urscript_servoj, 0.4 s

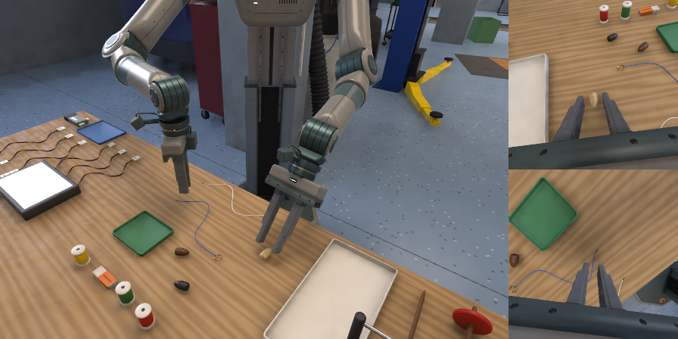R joints 50 33 -59 82 -123 91 129, 651 -256 58, -1 0 -100, -100 -1 1, 18. L joints 49 1 -44 47 -139 49 -15, 830 -33 36, 46 -41 -79, -66 -75 0, 37. Torso joints 894. Camera 1314 -65 575, -82 0 -57, -1 100 0
servoj([0.8741, 0.5698, -1.0276, 1.4242, -2.1547, 1.5935, 2.2482]) # right
rq_move(220) # right
servoj([0.8481, 0.0157, -0.7692, 0.8153, -2.4196, 0.8516, -0.2692]) # left
rq_move(182) # left
set_torso([0.894])

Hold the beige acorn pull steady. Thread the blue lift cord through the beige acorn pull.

servoj([0.8341, 0.5446, -1.0457, 1.3497, -2.1920, 1.5155, 2.2171]) # right
servoj([0.8918, -0.0509, -0.7624, 0.6207, -2.3659, 0.7555, -0.3744]) # left
rq_move(255) # left
